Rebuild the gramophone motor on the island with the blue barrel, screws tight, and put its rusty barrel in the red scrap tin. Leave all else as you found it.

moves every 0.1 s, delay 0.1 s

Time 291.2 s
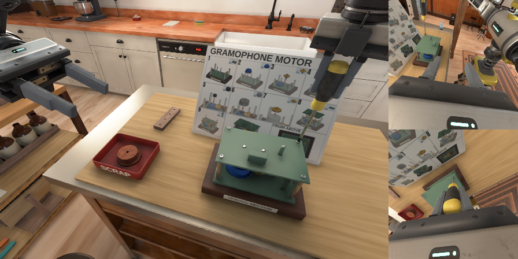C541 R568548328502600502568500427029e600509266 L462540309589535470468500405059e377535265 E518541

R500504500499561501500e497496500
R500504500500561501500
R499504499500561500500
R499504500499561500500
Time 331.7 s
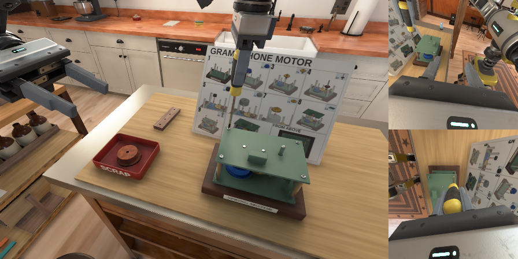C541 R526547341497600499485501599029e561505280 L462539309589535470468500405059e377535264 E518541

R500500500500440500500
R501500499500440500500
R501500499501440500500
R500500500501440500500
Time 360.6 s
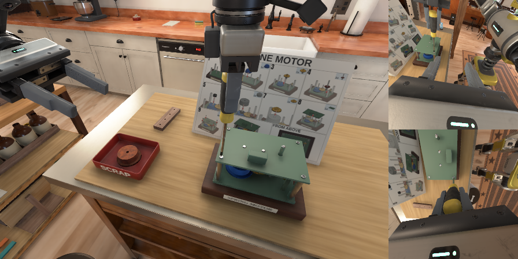C541 R518547316504600501515500401029e575501275 L462540309589535470468500405059e377535264 E518541

R500500501500440500500e505508502
R499500501500440500500
R499500500500440500500
R499501500500444500500
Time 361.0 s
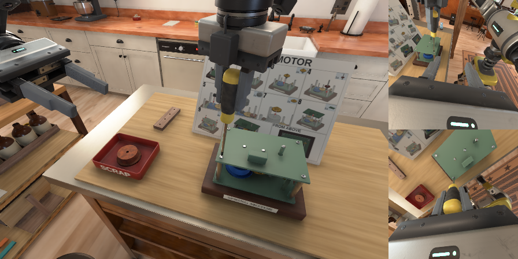C541 R518547317501600504592500460029e577505276 L462539309589535470468500405059e377535264 E518541

R500504500500464500500
R500507500500491499500
R500505500500523500500
R500505500500547500500
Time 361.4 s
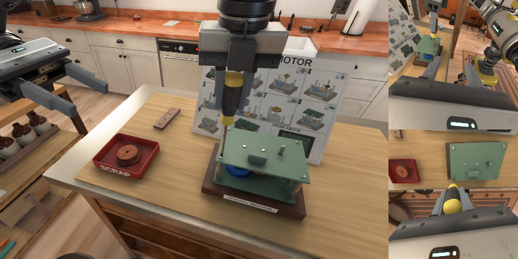C541 R518548317501600505597500476029e578506277 L462539309589535470468500405059e377535265 E518541

R501504500499559500500e496489497
R501504500499561500500e495488496
R500504499500561500500
R500504499500561499500
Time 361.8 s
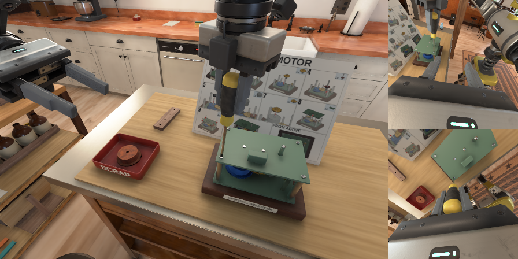C541 R518549317503600502554500416029e576502275 L462540309589535470468500405059e377535265 E518541

R500504499500561500500
R500504500500561500500
R500504500500562500500e495490496
R500504500500562500500e495489496
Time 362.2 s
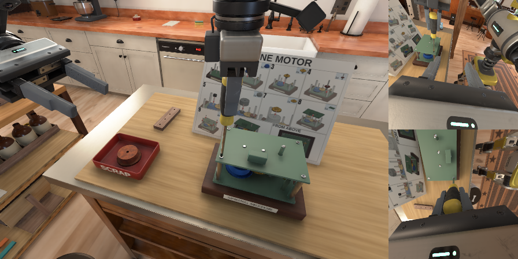C541 R518549316504600499469500405029e574498274 L462539309589535470468500405059e377535265 E518541

R499504500500561500500e496489495
R499504500500561500500e496489494
R499504500500561500500
R499504500500561500500
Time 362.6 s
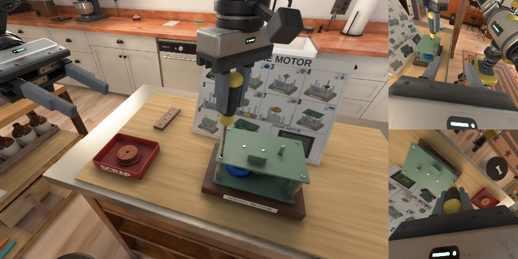C541 R518549316501600496406500465029e572493272 L462539309589535470468500405059e377535265 E518541

R499504500500561500500
R499504500500562500500
R499504501500562500500e494485490
R499504501499561500500e491484490
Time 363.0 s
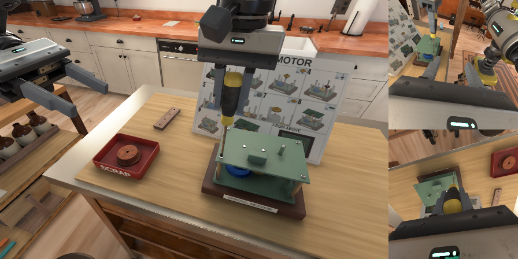C541 R518549316498600497414500552029e571488268 L462539309589535470468500405059e377535265 E518541

R499504501499561500500
R499504500500561500500
R500504500500561500500
R500503501500557500500
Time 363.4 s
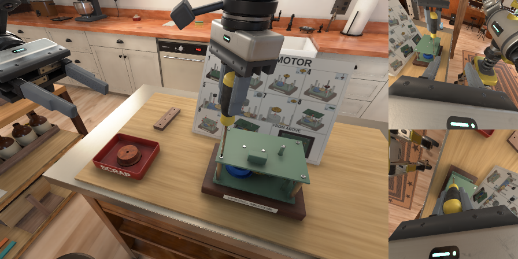C541 R517549316495600500487499599029e567481263 L462540309589535470468500405059e377535265 E518541

R500499501499537500500
R500495500499510499500
R500494500500478499500
R500497499500454500500
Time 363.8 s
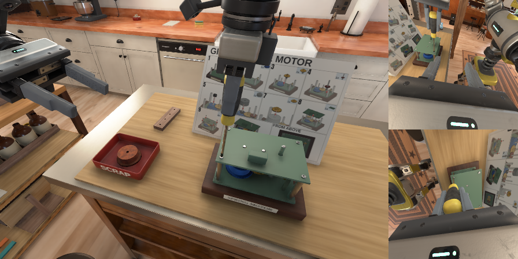C541 R517547316496600501515500599029e565479261 L462539309589535470468500405059e377535264 E518541

R500499500500443501500
R500500501500440500500
R500500500500440500500e506513511
R500500499500440500500
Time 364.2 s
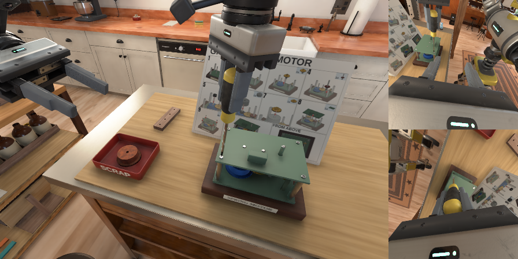C541 R517547316497600497434500575029e570486267 L462539309589535470468500405059e377535264 E518541

R501500499500440500500
R501500500500440500500
R501500500500440500500
R500500500500440500500
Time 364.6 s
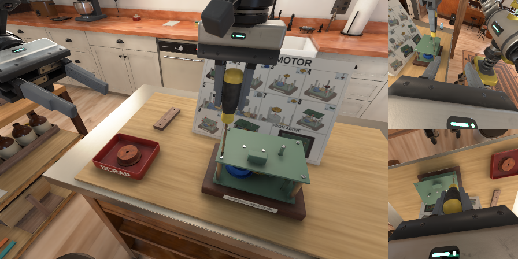C541 R518547316500600496400500506029e572492271 L462540309589535470468500405059e377535264 E518541

R500500500500440500500e502510506
R500500501500440500500
R500500500500440500500
R501500500500440500500
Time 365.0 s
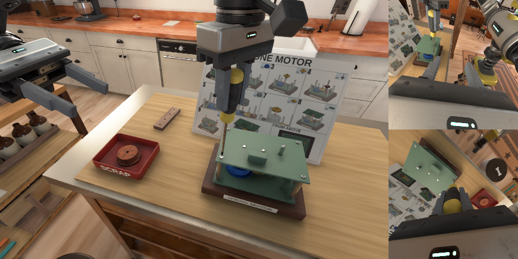C541 R518547316503600497433500426029e573497273 L462539309589535470468500405059e377535264 E518541

R501501500500440500500
R500501501500440500500e504508503
R499500501500440500500
R499500500499440500500
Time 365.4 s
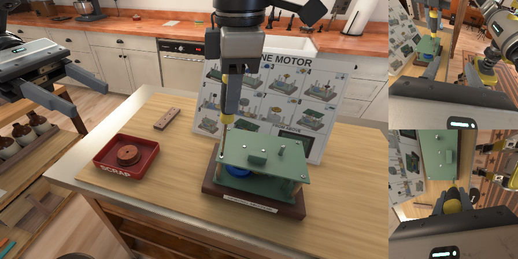C541 R518547316504600502526501403029e575501275 L462539309589535470468500405059e377535264 E518541

R500500500499440500500
R500500501500440500500
R499500501500440500500
R499500500500444499500e504507502
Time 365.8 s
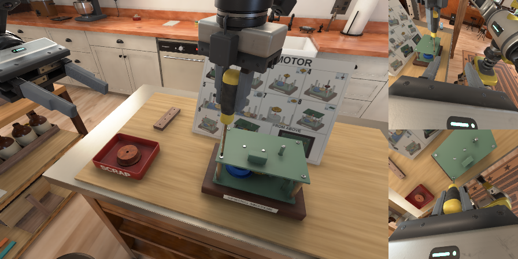C541 R518547317501600504592500460029e577506277 L462539309589535470468500405059e377535264 E518541

R500500500500465500500
R500499500500487500500
hold
hold
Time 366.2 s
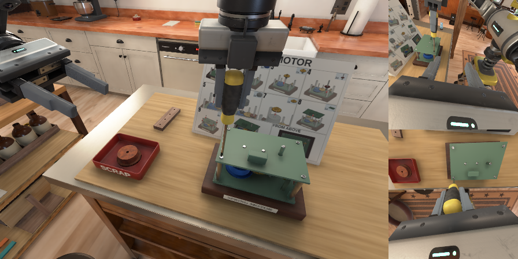C541 R518547317500600504600500490029e577507277 L462540309589535470468500405059e377535264 E518541

R500504500500500500500
R500508500500504500500
R500507500500525500500
R501504499500547500500
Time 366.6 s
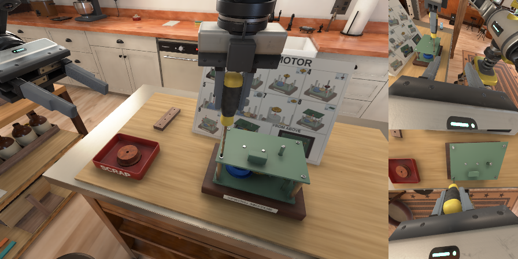C541 R518549317501600504599500484029e578507277 L462540309589535470468500405059e377535265 E518541

R501504500500558500500
R501504500499560500500e495490497
R500504500499561500500e494489497
R500504499500561500500
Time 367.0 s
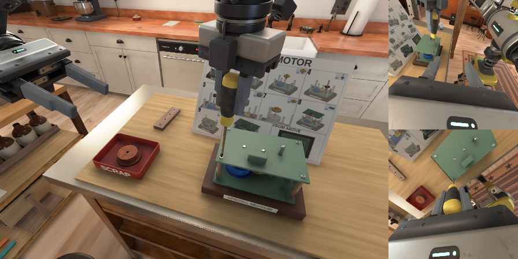C541 R518549317503600502554500416029e576503276 L462540309589535470468500405059e377535265 E518541

R500504499500561500500
R500504499500561500500
R499504499500561500500
R499504500500560500500e496490495
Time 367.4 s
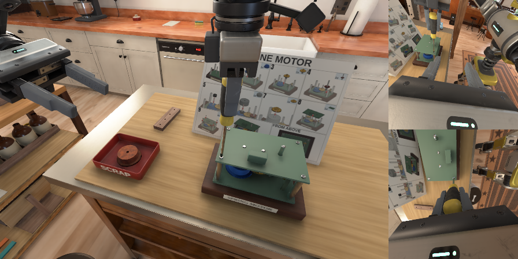C541 R518549316504600499457501410029e574499275 L462540309589535470468500405059e377535265 E518541

R499504500500560500500e496489495
R499504500500561500500e497489495
R499504500500561500500e498489494
R499504500500561500500e498489493
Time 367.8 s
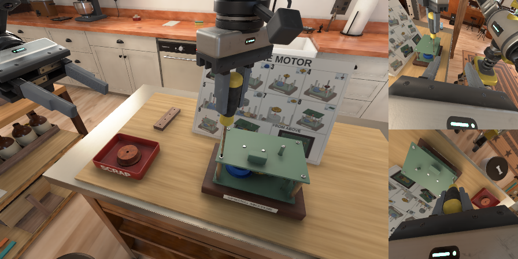C541 R518549316502600496406500466029e572494272 L462539309589535470468500405059e377535265 E518541

R499504500500561500500e497489493
R499504500500561500500e496488492
R499504501500561500500e495487491
R499504501500560500500e494486491
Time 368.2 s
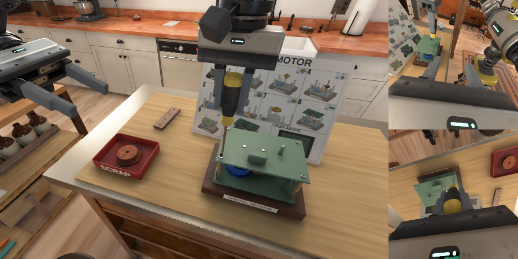C541 R518549316498600497415500552029e571488268 L462539309589535470468500405059e377535265 E518541

R500504501500560500500e492485490
R500504501500561500500
R500504501500561500500
R500503501499557500500
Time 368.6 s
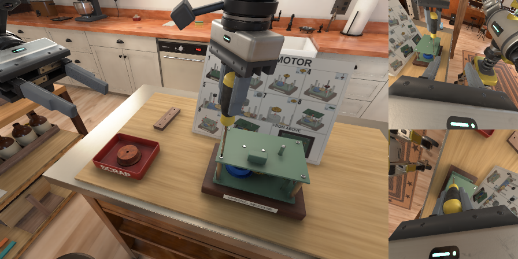C541 R517549316495600500498500600029e568482263 L462539309589535470468500405059e377535265 E518541

R500499501499536499500
R500495500500510499500
R500494499500480500500
R500497499500456500500
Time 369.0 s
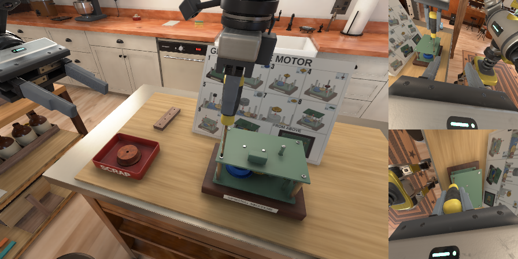C541 R517547316496600501516500599029e566480262 L462539309589535470468500405059e377535265 E518541

R500500500500446500500
R500500500500444500500
R500500499500444500500
R501500499500444500500
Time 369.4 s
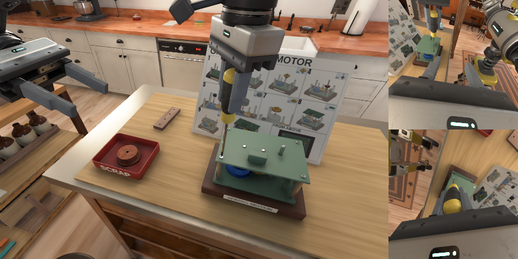C541 R517547316497600497439500579029e571487267 L462539309589535470468500405059e377535264 E518541

R501500500500444500500e503511508
R500500500500444500500
R500500500500444500500
R500500500500444500500
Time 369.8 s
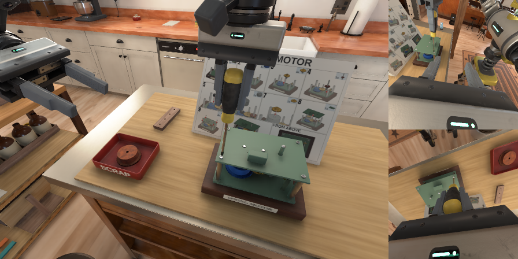C541 R518547316499600496402500518029e572492271 L462539309589535470468500405059e377535264 E518541

R501500500500444500500
R501501500500444500500
R500500500500444500500
R500500500500443500500e502507504
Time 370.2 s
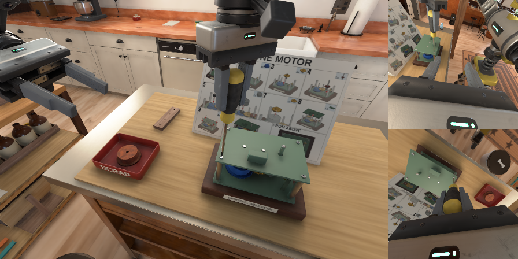C541 R518547316503600497421500439029e573497274 L462539309589535470468500405059e377535264 E518541

R500500500500443500500
R500501501500448500500
R500504501500467500500
R500507500500492500500
